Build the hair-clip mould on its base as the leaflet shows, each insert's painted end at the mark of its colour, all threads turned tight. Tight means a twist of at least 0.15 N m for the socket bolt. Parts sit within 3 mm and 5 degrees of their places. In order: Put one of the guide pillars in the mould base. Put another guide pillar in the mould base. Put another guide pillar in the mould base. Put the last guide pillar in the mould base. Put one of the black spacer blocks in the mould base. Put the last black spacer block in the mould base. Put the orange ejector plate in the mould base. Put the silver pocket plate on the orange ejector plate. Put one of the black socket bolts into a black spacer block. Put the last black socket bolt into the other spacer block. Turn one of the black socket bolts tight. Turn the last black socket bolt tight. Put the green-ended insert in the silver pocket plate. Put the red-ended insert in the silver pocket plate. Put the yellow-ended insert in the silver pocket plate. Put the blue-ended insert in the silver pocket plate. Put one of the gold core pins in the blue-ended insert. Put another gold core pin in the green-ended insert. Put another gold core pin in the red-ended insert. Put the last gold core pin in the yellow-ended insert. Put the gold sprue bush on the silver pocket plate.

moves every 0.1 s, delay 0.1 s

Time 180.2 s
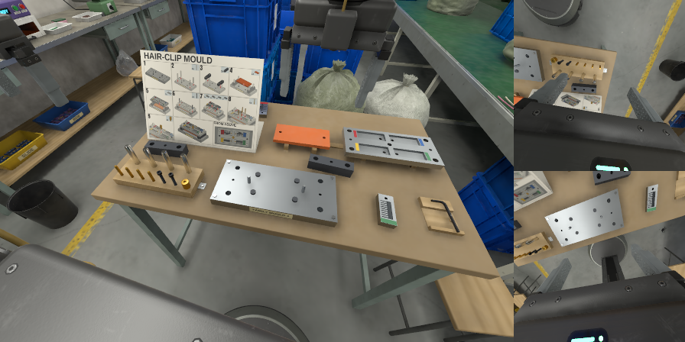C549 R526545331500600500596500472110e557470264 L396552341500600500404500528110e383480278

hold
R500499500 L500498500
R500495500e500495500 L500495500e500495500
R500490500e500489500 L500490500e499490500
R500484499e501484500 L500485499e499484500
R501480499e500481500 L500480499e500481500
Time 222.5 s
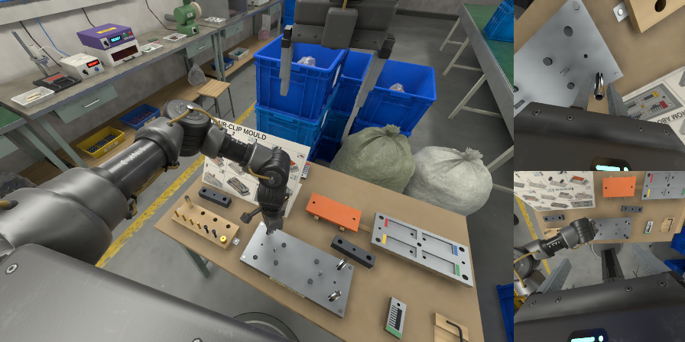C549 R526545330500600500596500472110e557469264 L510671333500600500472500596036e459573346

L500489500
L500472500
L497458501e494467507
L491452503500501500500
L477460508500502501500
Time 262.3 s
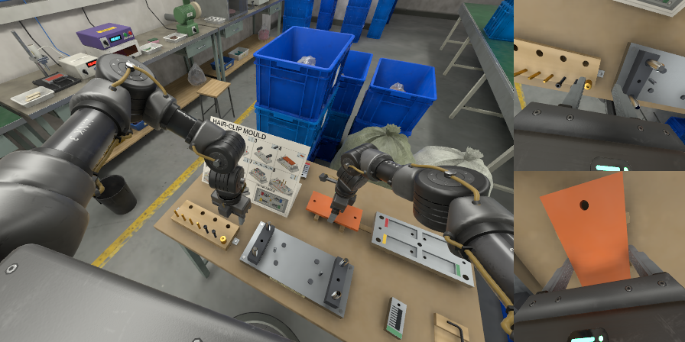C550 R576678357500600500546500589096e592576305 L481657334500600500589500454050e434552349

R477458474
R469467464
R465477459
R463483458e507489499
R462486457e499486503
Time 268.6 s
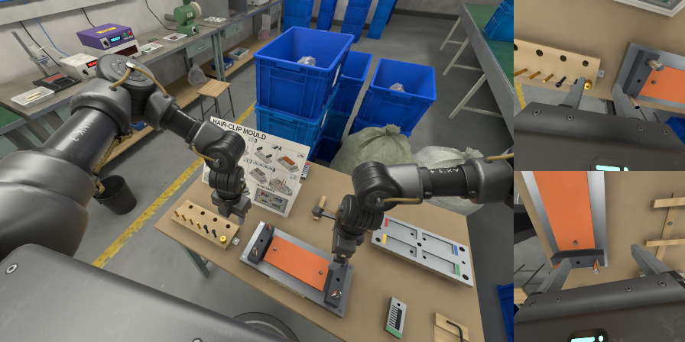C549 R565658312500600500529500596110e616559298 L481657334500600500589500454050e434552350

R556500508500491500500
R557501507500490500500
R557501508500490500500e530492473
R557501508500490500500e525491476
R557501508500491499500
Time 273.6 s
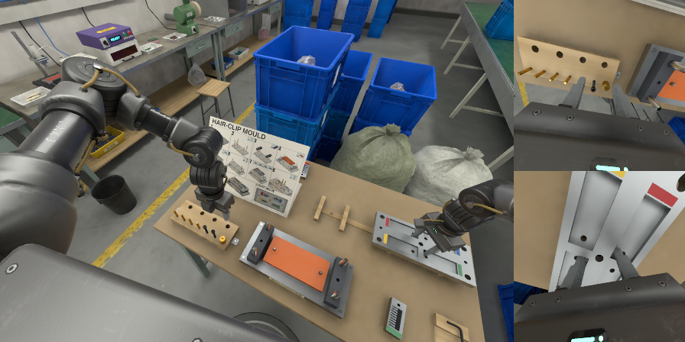C550 R642676322500600499485501599053e639566274 L464658339500600500589500454050e414553346

R478453497 L479500503
R462458495
R448469494
R443479492
R440483493e493490511
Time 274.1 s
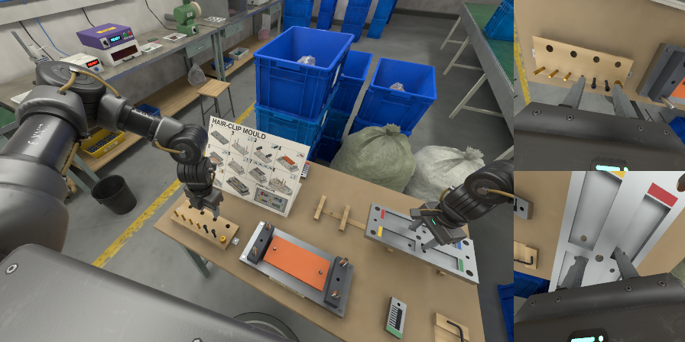C549 R623661320500600500486500599053e641556273 L459657340500600500589500454050e409553345

R439483493
R439483492 L498500499
R439482492
R441483492
R441483492e475496528 L499500499
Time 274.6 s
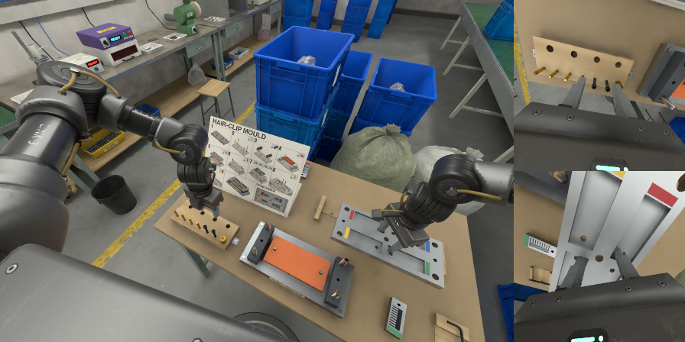C549 R593655316500600500486500599053e633554283 L459657340500600500589500454050e409553345

R441484492e471496529
R440484492e466496531
R441483492e463495531
R442483491e458494530 Le500500501
R441483491e454494529 Le500500501
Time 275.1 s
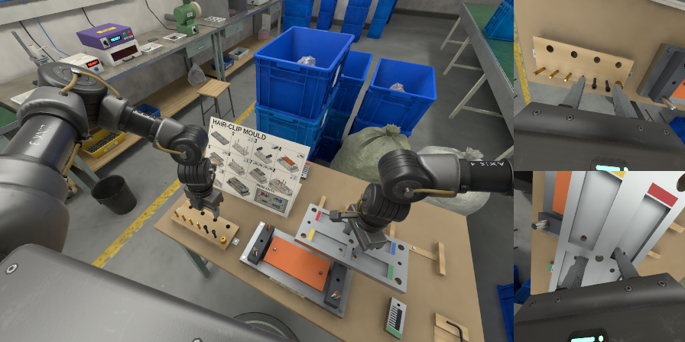C550 R564650312500600500486500599053e616554298 L459658340500600500589500454050e409553344

R442484491e451494527 Le500500501
R442485492e449495524 Le500500501
R445490492
R457504494e454491515
R473517496e465503511
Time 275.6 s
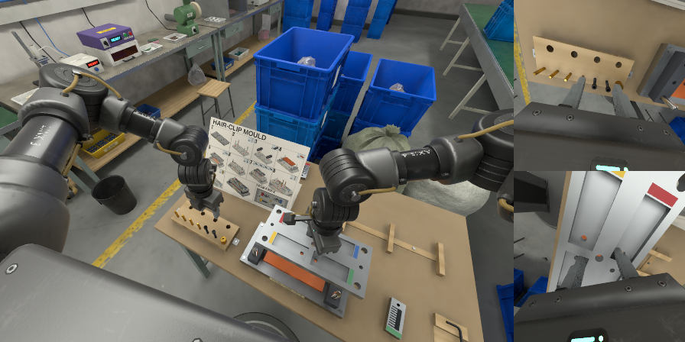C549 R536648308499600500485500599053e591553309 L460658340500600500589500454050e410554344

R490519498e482512504
R498513498500499500500e495510501
R503506499e499503500
Re501497500
hold
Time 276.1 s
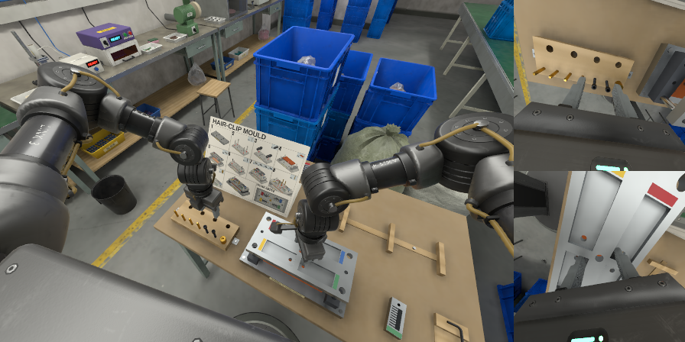C550 R533656307500600500484500599053e585557310 L459658340500600500589500454050e409553344

hold
hold
hold
hold
L500499498
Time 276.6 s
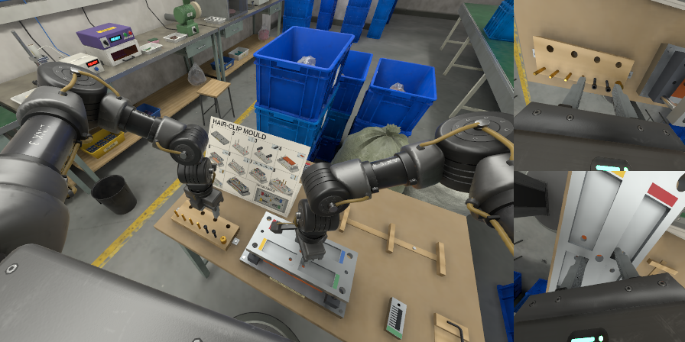C550 R533656307500600500484500599053e586557310 L459658340500600500589500454050e409553344

R499494499
L500499498
hold
hold
hold
R500495499500501500500
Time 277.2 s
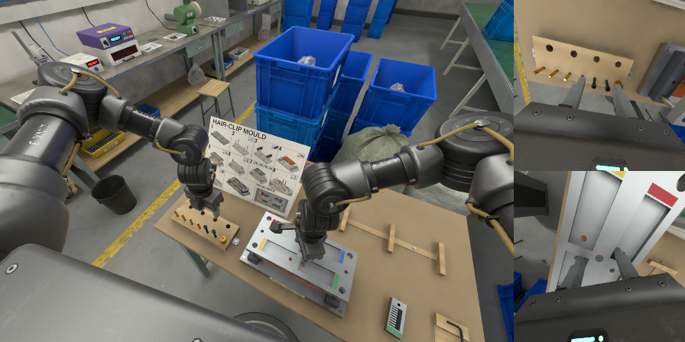C549 R533656307500600500484500599053e586557310 L460658340500600500589500454050e409553344

R499497498
R499499498
R499500499
R500500499
R500500499
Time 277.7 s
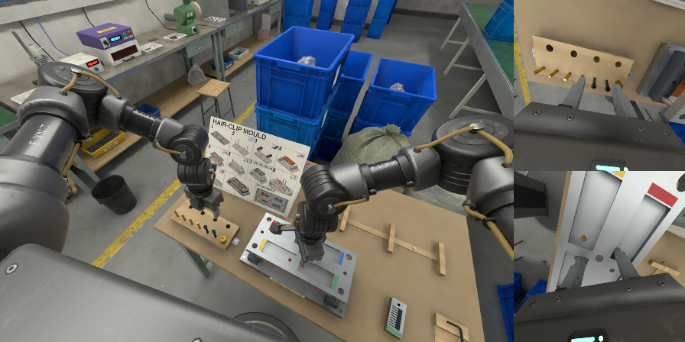C549 R533658307500600500485500599053e586559310 L460658340500600500589500454050e410553344

R500500499
R500499499
R500499499
R499499499
R499498499
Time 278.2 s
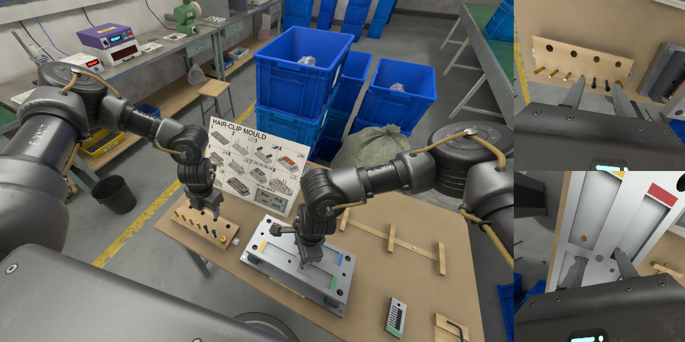C549 R533661307500600500485500599053e585561310 L460658340500600500589500454050e410553344

hold
R500494499
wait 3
R499494499
hold
R499493499
hold
hold
